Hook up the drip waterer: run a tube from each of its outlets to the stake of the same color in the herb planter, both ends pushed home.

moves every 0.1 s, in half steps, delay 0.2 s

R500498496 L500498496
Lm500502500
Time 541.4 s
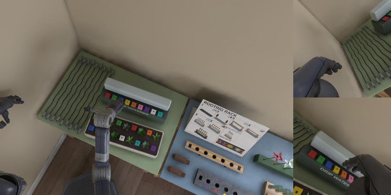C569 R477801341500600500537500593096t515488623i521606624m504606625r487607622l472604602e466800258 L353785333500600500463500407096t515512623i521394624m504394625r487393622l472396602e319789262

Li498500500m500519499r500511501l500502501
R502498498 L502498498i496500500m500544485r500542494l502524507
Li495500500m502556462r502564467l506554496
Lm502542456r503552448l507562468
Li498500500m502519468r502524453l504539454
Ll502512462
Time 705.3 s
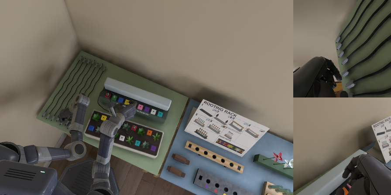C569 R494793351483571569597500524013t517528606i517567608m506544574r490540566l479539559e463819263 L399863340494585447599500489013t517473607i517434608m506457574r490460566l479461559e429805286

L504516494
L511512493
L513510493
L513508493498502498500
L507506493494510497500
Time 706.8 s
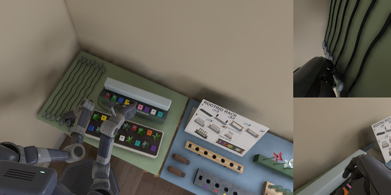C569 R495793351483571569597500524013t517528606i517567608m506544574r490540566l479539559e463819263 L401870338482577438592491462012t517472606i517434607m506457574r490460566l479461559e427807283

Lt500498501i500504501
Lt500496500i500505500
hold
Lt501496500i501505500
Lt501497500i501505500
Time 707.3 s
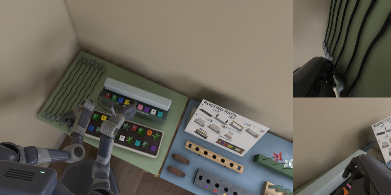C569 R495793351483571569597500524013t517528606i517567608m506544574r490540566l479539559e463819263 L402870338481577439592492462009t517470606i518437608m506457574r490460566l479461559e427807283

hold
Lt501497500i501505500
Lt501500500i499500500
Lt502490495i502510495m500500499r500500499l500500499
Lt503479487i504520487m500500497r500500497l501499498
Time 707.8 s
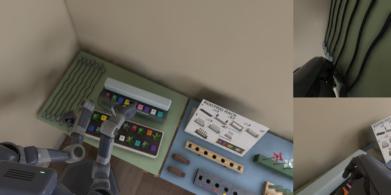C569 R495793351483571569597500524013t517528606i517567608m506544574r490540566l479539559e463819263 L402870338481577439592492461004t517468607i518441608m506457574r490460566l479461559e427807283

Lt505472481i506525481l501499497
L498498496t505472481m500500497r500500497
L498492496i505525481m500500497r500500497l500500498
Lt505472480i506525481m500500497l500500498
L498496498t504475482i505524483m500500497r500500497l500500498
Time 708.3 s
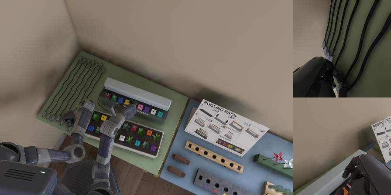C569 R495793351483571569597500524013t517528606i517567608m506544574r490540566l479539559e463819263 L402869337481577439592491461001t517466607i519442607m506457570r490460562l479460556e428807282

Lt504478486i504521487m500500497l500499498
Lt503482489i503518489m500500497r500499497l500499498
Rt500497500i500503500 L498496500t503485492i503514492m500500497l500499498
L500486500t502486492i502513492m500500497r500499497l500499498
L500472498t502487493i502512493m500499498l500499498
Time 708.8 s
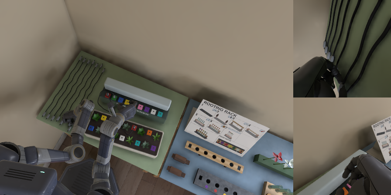C569 R495792351483571569597500524013t517527606i517567608m506544574r490540566l479539559e463819263 L402869337481577439592491461001t517466607i519443608m506456565r490459558l478459553e428807282

L500454498t502488493r500499498
L500444502502502498500t502488494i501511494m500499499
L503440508511506491500t502488494r499498499
L507440517519510486500e514488475
L508440521523514484500t502489494e514490473
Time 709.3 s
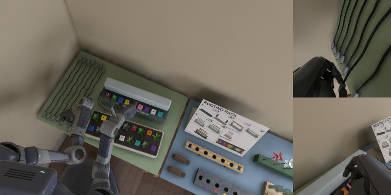C569 R495793351483571569597500524017t517525606i517570608m506544574r490540566l479539559e463819263 L402856338483579442591490459002t517466607i520443608m506455563r490458556l478458551e430806279

L508442523528514482500e510494473
L510444525528516480500
L510444527528516480500i500510495
L508446527528516480500
L508446525528514480500
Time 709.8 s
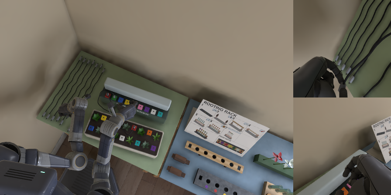C569 R495793351483571569597500524017t517525606i517570608m506544574r490540566l479539559e463819263 L405843345490592463583487446002t517466607i520443608m506455562r490457555l478458551e432804273

L508446525530514480500
L508444525530516480500
L508446525528516480500e505492492
L506446525528514480500e506492495
L508446525528514480500e504496498
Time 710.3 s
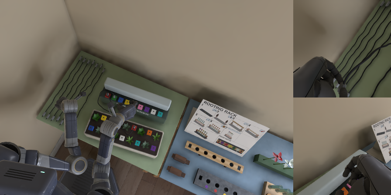C569 R495793351483571569597500524017t517525606i517570608m506544574r490540566l479539559e463819263 L408828354505599489572489431002t518466607i518443609m506455562r490457555l478458551e432804269

L508448525528516480500e502498502
L506448525530516480500e502498504
L506448525530514480500t500490495i502510494
L508448527528514480500
L508448527528516480500
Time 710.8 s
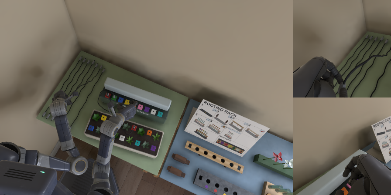C569 R495793351483571569597500524017t517525606i517570608m506544574r490540566l479539559e463819263 L411814362523596514559497420002t518466607i518443609m506455562r490457555l478458551e434802268

L506448527528516480500
L506448525530514480500
L506450525530514478500
L506450527528516478500
L506450527528516480500t501489494i502511493
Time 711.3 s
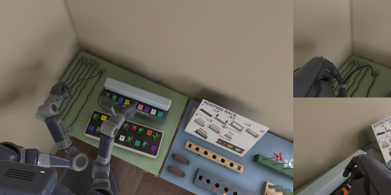C569 R495793351483571569597500524017t517525606i517570608m506544574r490540566l479539559e463819263 L414798372545582535547511412002t517466607i518443609m506455562r490457555l478458551e433802274

L508452525528514482500t501490495i502510494
L508458523526514482500t502488494i503512493
L506460523524512482500i502511493
L504464520519510486500t501490495i500510494e498496522
R498500498 L505468516517510487500t502490495e498496520
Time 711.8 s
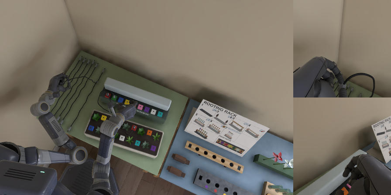C569 R494793351483571569597500524017t517525606i517570608m506544574r490540566l479539559e463819263 L416786379562565544538524411001t517466607i523444609m506455562r490457555l478458551e432803280

R492502499500496500500 L505472512517508487500
R482502502500490500500 L503476512515508489500
R473504506502486500500 L503476510511506491500
R467506509502482500500 L503474508511506493500
R459508511502478502500 L503470506508504495500
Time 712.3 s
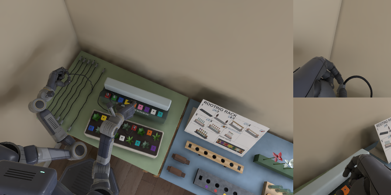C569 R492793352479571568596500529017t517525606i517570608m506544574r490540566l479539559e463819262 L418777384572551548534534412002t516466607i518443609m506455562r490457555l478458551e430803285

R453508512502474502500 L500464504506502495500
R447510513502470502500 L500452500504502496500
R442512515502468502500 L500442498
R440512517502466500500 L500426498e522446546
R440514517502466500500 L500412498e526432550
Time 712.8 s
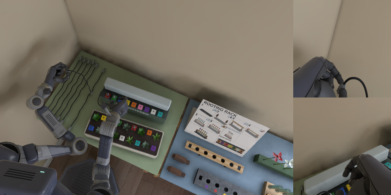C569 R479796355463569562586501551017t517525606i517570608m506544574r490540566l479539559e463820260 L419767385575545548533538413002t516466607i518443609m506455562r490457555l478458551e431800291

R440512517502466502500 L498402498e519426554
R442510517502468502500 L498398498e513424553
R448510516502472502500 L498404498e510428545
R453510512502474502500 L498416496
R459506511502478500500 L500428496
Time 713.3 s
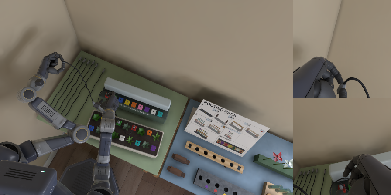C569 R460800361444568547565501576017t517525606i517570608m506544574r490540566l479539559e464820260 L419740386575545548533537413002t516466607i518443609m506455562r490457555l478458551e437778307

R467506509502482500500 L500440496
R473504508502484502500 L500452498
R480502504502488502500 L500464498
R490500501 L500480498
R496500498
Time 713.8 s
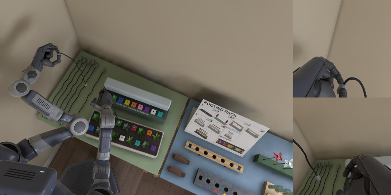C569 R452802363436567538551500586017t517525606i517570608m506544574r490540566l479539559e464820261 L419726385575545548533538413002t516466607i518443609m506455562r490457555l478458551e437768312

hold
hold
hold
hold
hold
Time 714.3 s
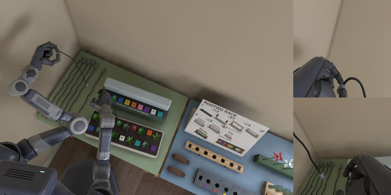C569 R451802363435566538550500586017t517525606i517570608m506544574r490540566l479539559e464820262 L419724386575545548533538413002t516466607i518443609m506455562r490457555l478458551e436766313

hold
hold
hold
hold
hold
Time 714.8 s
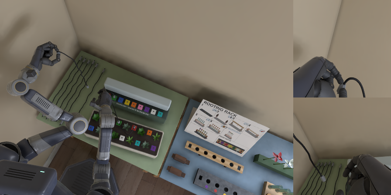C569 R451802363435566538551500586017t517525606i517570608m506544574r490540566l479539559e464820261 L419724386575545548533538413002t516466607i518443609m506455562r490457555l478458551e436766313

hold
hold
hold
hold
hold
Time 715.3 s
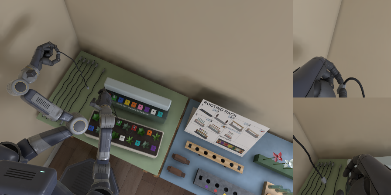C569 R451802363435566538551500586017t517525606i517570608m506544574r490540566l479539559e464820261 L419724386575545548533538413002t516466607i518443609m506455562r490457555l478458551e436766313

hold
hold
hold
hold
hold
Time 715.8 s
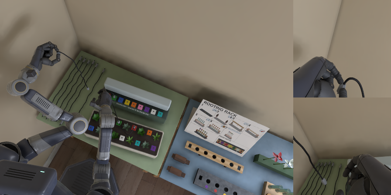C569 R451802363435566538551500586017t517525606i517570608m506544574r490540566l479539559e464820261 L419724386575545548533538413002t516466607i518443609m506455562r490457555l478458551e436766313

hold
hold
hold
hold
hold
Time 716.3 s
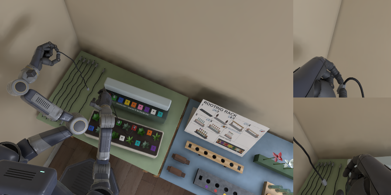C569 R451802363435566538551500586017t517525606i517570608m506544574r490540566l479539559e464820261 L419724386575545548533538413002t516466607i518443609m506455562r490457555l478458551e436766313

hold
hold
hold
hold
hold
hold
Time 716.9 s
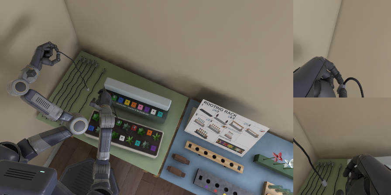C569 R451802363435566538551500586017t517525606i517570608m506544574r490540566l479539559e464820261 L419724386575545548533538413002t516466607i518443609m506455562r490457555l478458551e436766313

hold
hold
hold
hold
R496510506
R491524513500500498500
